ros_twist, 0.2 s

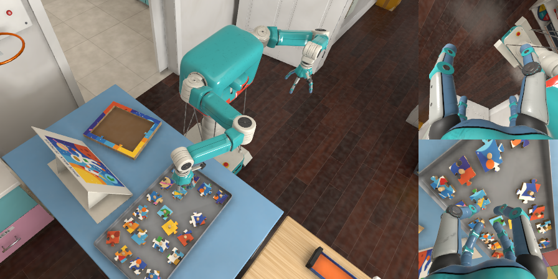R 291 -590 136, 0 0 -100, 34 -94 0, 36, tips 0 -28 123, 22 0 124, 0 22 124, -22 0 124. L 368 204 211, 0 0 -100, 0 -100 0, 126, tips 0 73 123, 73 0 123, 0 -73 123, -73 0 123. Base. Camera 696 -984 1277, -34 47 -82, 76 64 5

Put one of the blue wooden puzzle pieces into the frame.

right_twist: {linear: {x: -0.024, y: 0.059, z: -0.036}, angular: {x: -0.01, y: 0.00, z: 0.36}}
right_gripper: {position: 0.023}
right_thumb: {thumb_x: 0.000, thumb_y: 0.021, thumb_z: -0.022}
right_index: {index_x: -0.072, index_y: 0.000, index_z: -0.037}
right_middle: {middle_x: 0.000, middle_y: -0.072, middle_z: -0.037}
right_ring: {ring_x: 0.072, ring_y: 0.000, ring_z: -0.037}
left_twist: {linear: {x: 0.000, y: 0.000, z: 0.000}, angular: {x: 0.00, y: 0.00, z: 0.00}}
left_gripper: {position: 0.126}
left_thumb: {thumb_x: 0.000, thumb_y: 0.000, thumb_z: 0.000}
left_index: {index_x: 0.000, index_y: 0.000, index_z: 0.000}
left_middle: {middle_x: 0.000, middle_y: 0.000, middle_z: 0.000}
left_ring: {ring_x: 0.000, ring_y: 0.000, ring_z: 0.000}
cmd_vel: {linear: {x: 0.000, y: 0.000}, angular: {z: 0.00}}
